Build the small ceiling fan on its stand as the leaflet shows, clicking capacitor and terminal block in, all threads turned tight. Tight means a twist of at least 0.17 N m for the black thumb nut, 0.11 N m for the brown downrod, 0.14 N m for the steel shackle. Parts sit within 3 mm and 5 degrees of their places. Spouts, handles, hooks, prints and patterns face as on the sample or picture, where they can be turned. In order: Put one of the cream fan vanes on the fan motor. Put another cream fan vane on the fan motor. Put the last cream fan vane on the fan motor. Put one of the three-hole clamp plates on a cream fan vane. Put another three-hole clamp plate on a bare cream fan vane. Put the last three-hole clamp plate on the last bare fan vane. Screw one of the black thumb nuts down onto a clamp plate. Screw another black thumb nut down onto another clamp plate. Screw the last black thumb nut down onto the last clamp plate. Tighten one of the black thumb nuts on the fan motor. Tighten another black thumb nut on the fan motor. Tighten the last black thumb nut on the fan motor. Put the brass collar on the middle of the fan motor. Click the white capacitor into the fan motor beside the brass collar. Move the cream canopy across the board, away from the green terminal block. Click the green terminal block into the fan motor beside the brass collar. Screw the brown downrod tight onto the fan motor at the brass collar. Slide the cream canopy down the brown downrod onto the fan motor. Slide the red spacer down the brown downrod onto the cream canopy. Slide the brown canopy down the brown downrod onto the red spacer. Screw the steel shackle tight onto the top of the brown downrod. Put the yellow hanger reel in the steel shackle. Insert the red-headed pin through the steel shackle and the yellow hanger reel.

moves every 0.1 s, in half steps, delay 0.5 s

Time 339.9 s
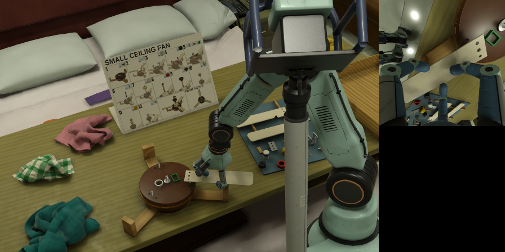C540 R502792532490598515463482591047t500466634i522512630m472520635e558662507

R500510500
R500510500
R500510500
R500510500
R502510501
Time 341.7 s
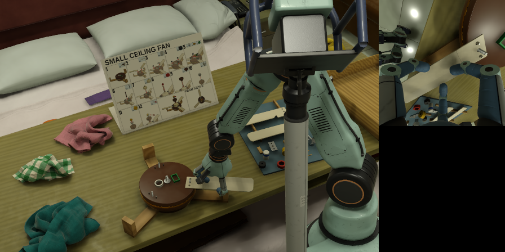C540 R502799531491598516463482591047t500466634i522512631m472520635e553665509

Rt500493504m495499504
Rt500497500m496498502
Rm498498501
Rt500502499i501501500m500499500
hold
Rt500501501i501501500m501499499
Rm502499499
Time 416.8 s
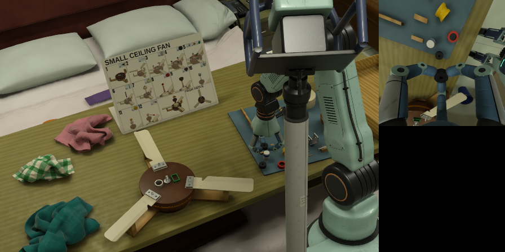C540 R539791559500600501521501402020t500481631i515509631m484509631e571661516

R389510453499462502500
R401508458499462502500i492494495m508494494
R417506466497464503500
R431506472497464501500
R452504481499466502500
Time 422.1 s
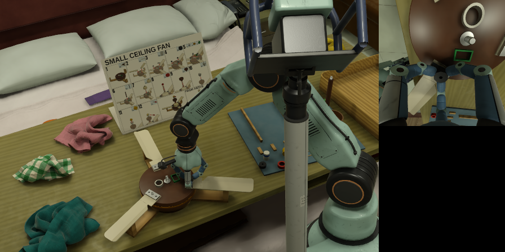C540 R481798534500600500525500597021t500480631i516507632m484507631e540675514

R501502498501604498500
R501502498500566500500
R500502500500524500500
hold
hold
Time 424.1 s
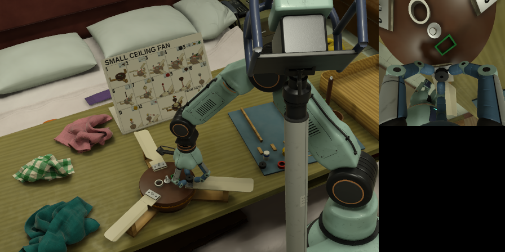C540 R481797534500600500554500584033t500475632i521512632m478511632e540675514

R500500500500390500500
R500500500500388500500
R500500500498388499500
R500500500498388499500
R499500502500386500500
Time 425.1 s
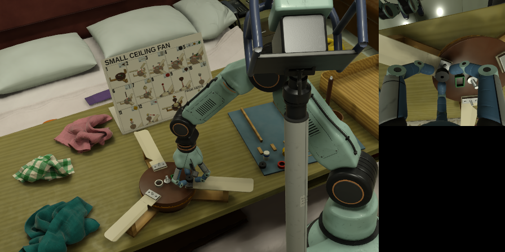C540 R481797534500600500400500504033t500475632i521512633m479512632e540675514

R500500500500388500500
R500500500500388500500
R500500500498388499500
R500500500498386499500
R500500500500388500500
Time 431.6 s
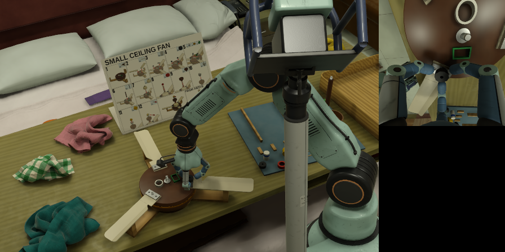C540 R481798534500600500496500600034t500475633i521512632m479512632e540675514

R500500500500388500500
R500500500500388500500
R500500500500388500500
R500500500500388500500
R500500500498388499500
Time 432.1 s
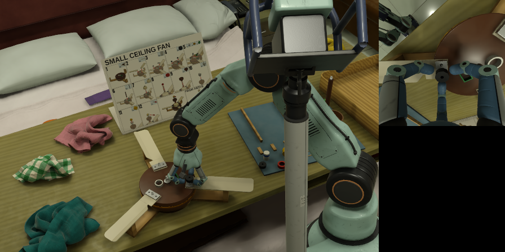C540 R481798534500600500411500546034t500475633i521513632m479512632e540675514

R500500500498388499500
R500500500500388500500
R500500500500388500500
R500500500500388500500
R500500500500388500500
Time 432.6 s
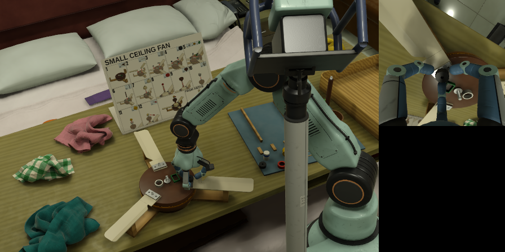C540 R481798534500600500416500446034t500475633i521513632m479512632e540675514

R500500500500388500500
R500500500500388500500
R500500500500390500500
R500500500500396500500
R500500500500434500500
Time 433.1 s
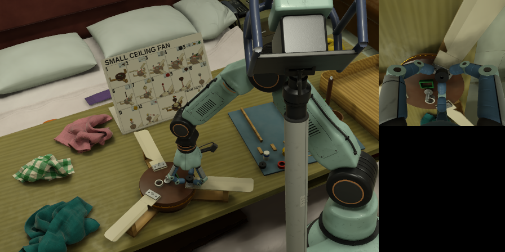C540 R481798534500600500506500400034t500475633i521513632m479512632e540675514

hold
hold
R500500500498500499500
hold
hold
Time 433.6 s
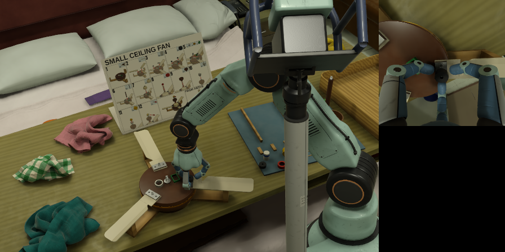C540 R481798534500600501586500450034t500475633i521513632m479512632e540675514

R500500500500504500500t500505500i496498500m504498500
R500500500502506501500
R500500500502506501500t500505500i496497500m504498500
R500500500500514500500t500503500i496497500m504497500
R500500500500550500500t500503500i496497500m504497500
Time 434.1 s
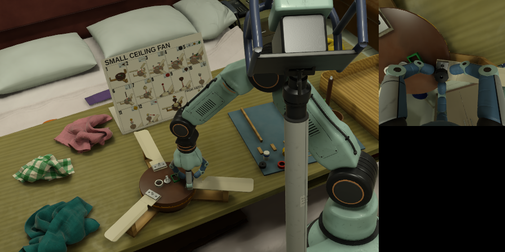C540 R481798534500600500588500453034t500475633i521513632m479512632e540675514

R500500500500590500500t500498500i496498500m499500500
R500500500500608500500t500501499i497499498m503498498
R499500502500612500500t500507495i490495493m510494493
R499500502500612500500t500513492i485491487m517490487
R499500502502612501500t500513492i483490487m518489486
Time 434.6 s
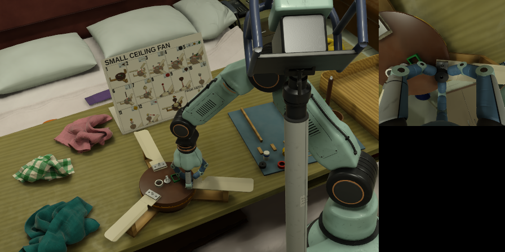C540 R481798534500600500582500443024t500480633i517509633m483510633e540675514

R500498500502612501500
R500498500500612500500t500511493
R502498501500612500500
R502498501500612500500
R500498500500612500500
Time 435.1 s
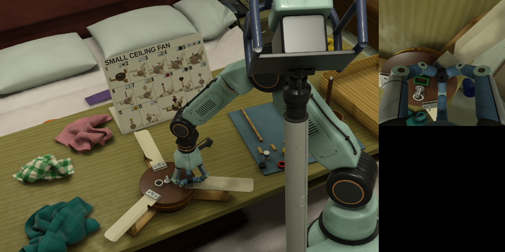C540 R481798534500600500496500400020t500482631i515508632m484510632e540675514

R500498500500612500500
R502498501500612500500
R502498501500612500500
R500498500500612500500
R500498500502612501500
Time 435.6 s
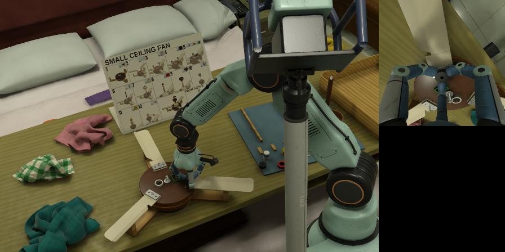C540 R481798534500600500411500454019t500482631i515508632m485509631e540675514

R500498500502612501500
R500498500500612500500
R500498500500612500500
R500498500502610501500
R500498500502612501500
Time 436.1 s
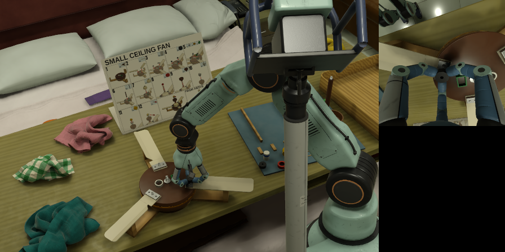C540 R481798534500600500416500554019t500482632i515508632m485509631e540675514

R500498500500614500500i482492487m516489488
R500498500500612500500
R500498500500610500500
R500498500500612500500
R500500500500612500500
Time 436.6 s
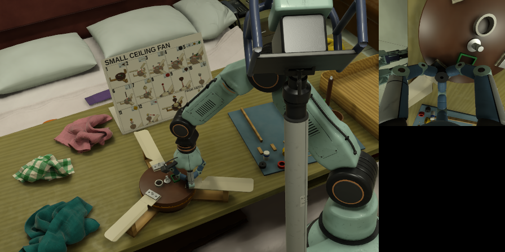C540 R481798534500600500505500600019t500482632i515508632m485509631e540675514

R500500500501612498500
R500498500501604498500
R500498500502566501500
R500498500502524501500
Rt500509494i485491489m516492489
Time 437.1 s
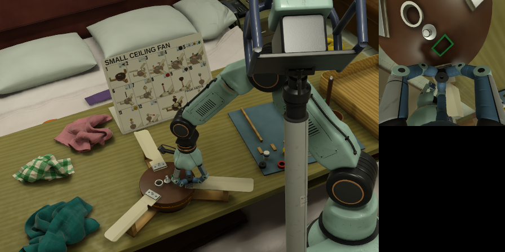C540 R481798534500600499589501546019t500482631i515509631m484509632e540675514

Rt500507496i489493492m513494492
hold
hold
R500500500500496500500t500504498i494496496m507496496
R500500500500494500500t500501500i499500500m500499500
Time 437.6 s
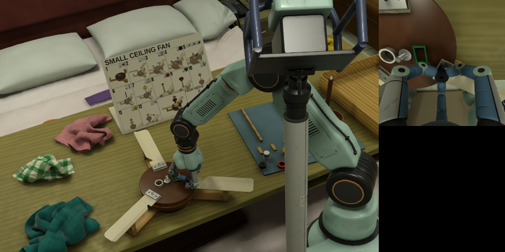C540 R481798534500600500599500486019t500482631i514509632m484508632e540675514

R500500500500494500500t500498500i501501500m498501500
R500500500500486500500t500496500i503502500m497502500
R500500500498450499500t500494500i506503499m495503499
R500500500498414499500t500494500i506503500m495503500
R500500500500396500500t500497500i504502500m497502500
R500500500500390500500
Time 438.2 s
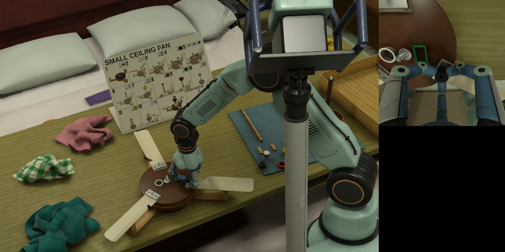C540 R481798534500600500599500489022t500481632i516509632m483510633e540675514

R500500500500392500500
R500500500500394500500
R500500500500392500500
R500500500498392499500
R500500500498392499500
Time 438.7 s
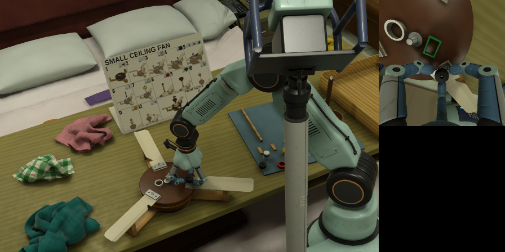C540 R481798534500600500585500553035t500474632i522512632m478513632e540675514

R499500502500392500500
R500500500500390500500
R500500500498392499500
R500500500498392499500
R500500500500392500500
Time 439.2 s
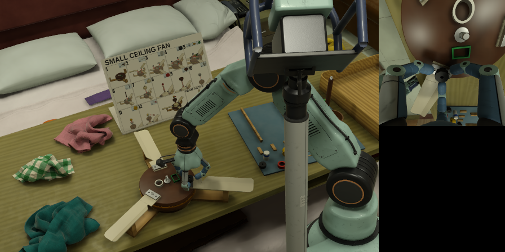C540 R481798534500600500501500600035t500475632i522513632m478513632e540675514

R500500500500390500500
R500500500498392499500
R500500500498392499500
R500500500500392500500
R500500500500392500500
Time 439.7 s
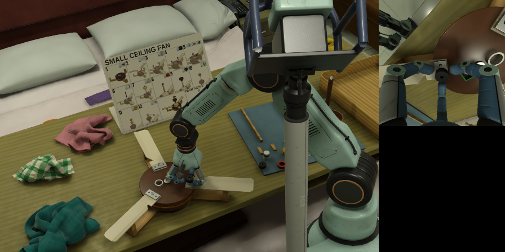C540 R481798534500600500416500554035t500475632i522513632m478513632e540675514

R500500500500392500500
R500500500500390500500
R500500500500394500500
R500500500498392499500
R500500500498392499500
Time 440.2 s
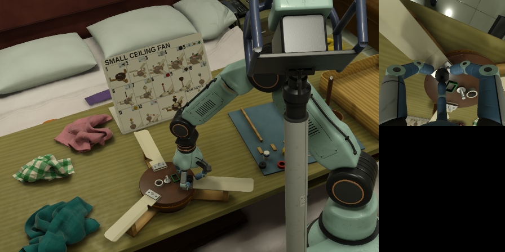C540 R481798534500600500410500456035t500475632i522513632m478513632e540675514

R500500500500394500500
R500500500500400500500
R500500500500436500500
R500500500500478500500
hold
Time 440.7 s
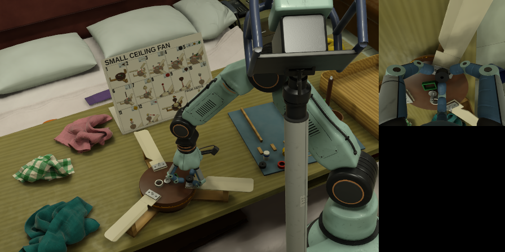C540 R481798534500600500490500400035t500475632i522513632m478513632e540675514

hold
R500500500500502500500t500506500i496498500m504497500
R500500500500506500500
R500500500500508500500
R500500500500514500500t500503500i496498500m504498500
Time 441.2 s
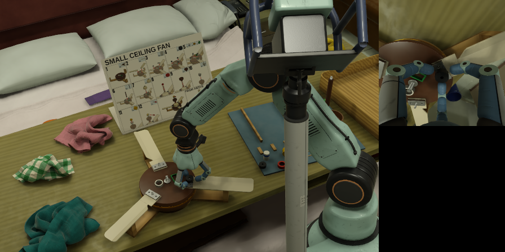C540 R481798534500600500547500412035t500475632i522513632m478513632e540675514

R500500500500548500500t500498500i496498500m504498500
R500500500500586500500m504498500
R500500500500604500500t500501499i497499498m503498498
R500500500502606501500t500508496i491495494m509494493
R500500500502608501500t500513493i484492488m516491487
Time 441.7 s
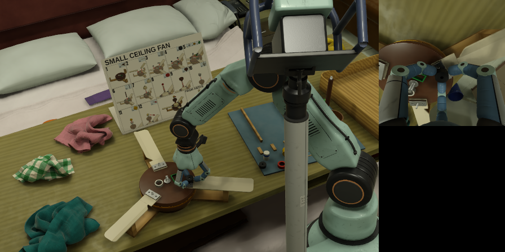C540 R481798534500600500541500409025t500480632i518510632m482510632e540675514

R499500502500608500500t500512493i483491487m517490486
R499498502500608500500
R499498502500606500500m516490488
R500498500500604500500
R500498500500606500500i483493488
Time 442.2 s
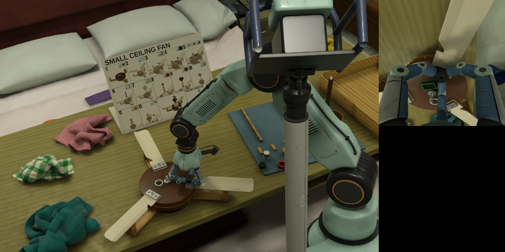C540 R481798534500600501453501412020t500482631i516508631m485509632e540675514

R499498502500608500500
R499498502502608501500
R501498503502606501500
R502498501500598500500
R500498500500562500500
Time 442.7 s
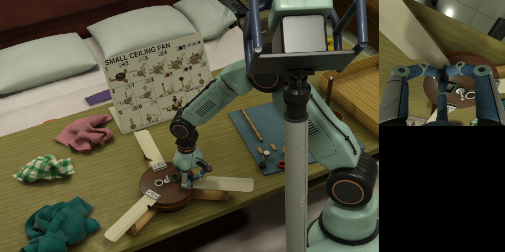C540 R481798534500600500400500492019t500483631i516507631m485510631e539675514

R500498500500522500500i482495488m514488488
hold
hold
hold
hold
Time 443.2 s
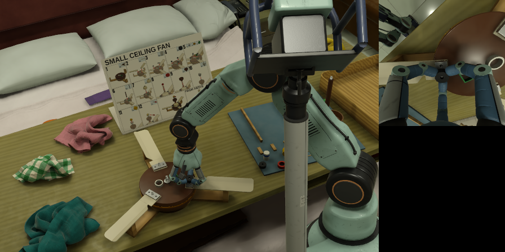C540 R481798534501600500429500570019t500483631i517506631m486510631e539676514

Ri481496488
R502496501
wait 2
R502496501500530500500
R502496501500560500500
R502496501500570500500
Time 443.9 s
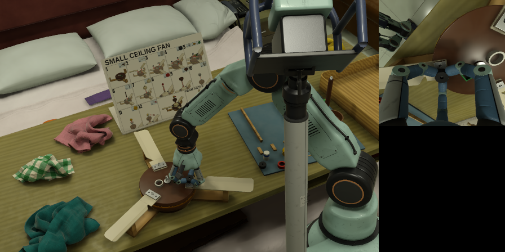C540 R481798534500600500430500571019t500483631i516507631m486510631e539675514

R502496501502566501500i481497488m514488488
R502496501502544501500
hold
hold
hold
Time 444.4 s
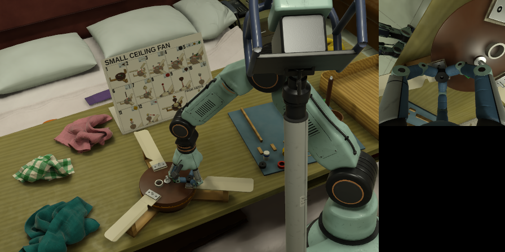C540 R481798534501600500452501588019t500483631i516507631m486510631e539676514

R502496501500544500500i480498488
R502496501500580500500
R502496501500562500500
Rt500511493m512486489
hold
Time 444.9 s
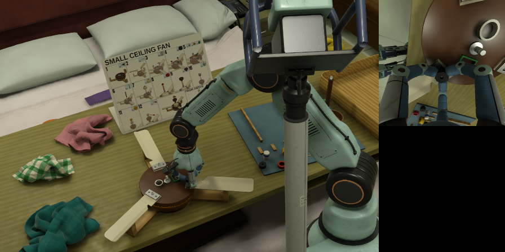C540 R481798534500600500475500597019t500483631i516507631m486510631e540675514

hold
hold
Rm510485489
R500496500
hold
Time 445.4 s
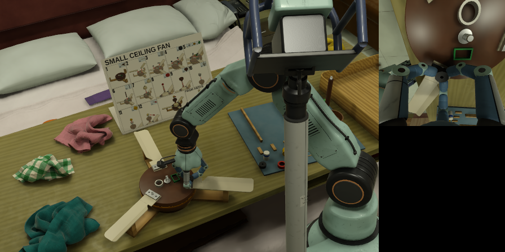C540 R481798534500600500513500599019t500482631i515509631m488511631e540675514

hold
Rt500506496i490497495m506493495
Rt500499500i499500500m501500500
Rt500498500i501501500m498501500
Rt500496500i503502500m496501500
R500498500500502500500t500494500i505504499m493502499
Rt500494500i506504500m491501500
Rt500496501i504502501m494501501
Rt500499501m497500501
hold
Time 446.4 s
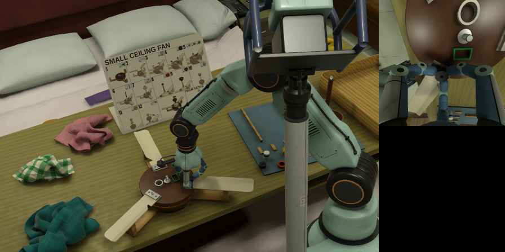C540 R481798534500600500513500599024t500480632i517510632m486513632e540675514

Rm500499500
hold
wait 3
R500504500
hold
hold
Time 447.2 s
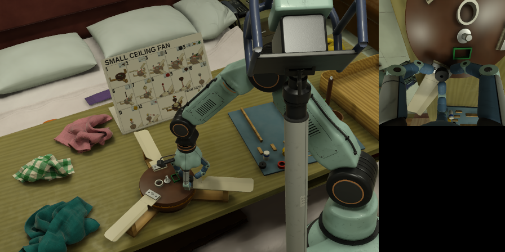C540 R481797534500600500514500599036t500474633i523513633m478513633e540675514

hold
R500482500
R506464502500496500500
R531464515500470500500
R559476526500442500500
R582488537500430500500
R594496544500428500500
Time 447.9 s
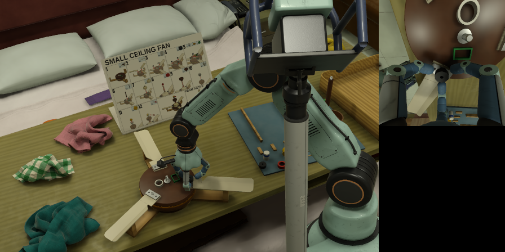C540 R481798534500600500514500599036t500474633i523513633m478513633e540675514

R598506546498428499500
R598516546499428497500
R596524545501428498500
R597532543500426500500
R593538542500426500500
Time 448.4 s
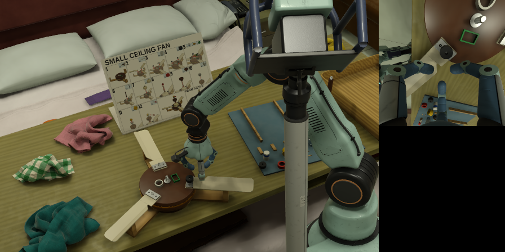C540 R495791540499600500472500596036t500474633i523513633m478513633e553667515

R588542540501428498500
R578542536503428499500
R569538532503426499500
R556532527501426498500
R546528521500428500500
